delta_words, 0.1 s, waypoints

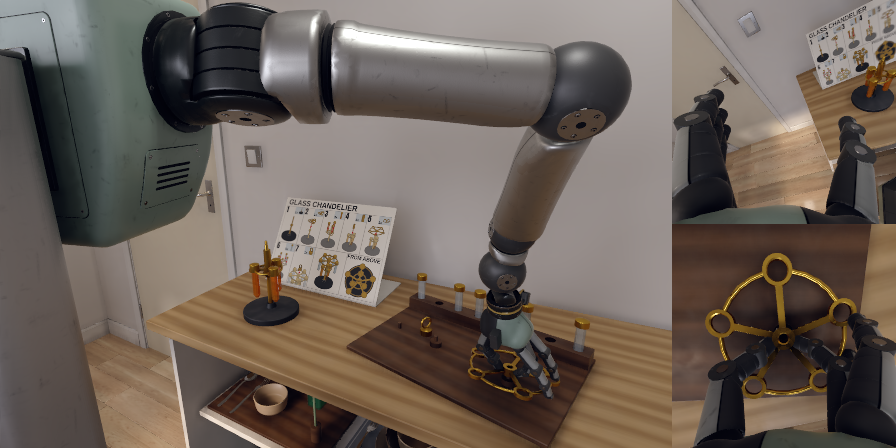R 326 494 687, 20 96 18, 74 -3 -67, 18, tips 0 -19 145, 23 77 145, 0 17 146, -23 79 145. L -611 127 1000, 49 38 79, 65 44 -62, 126, tips 0 76 145, 23 -74 147, 0 -74 147, -23 -74 147. Base. Camera 1345, -1 26 96, 100 3 0

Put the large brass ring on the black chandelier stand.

R up 24 tipaway 0 close 16t500513495m500478490r500499501 L left 1 tipaway 0 B500500500
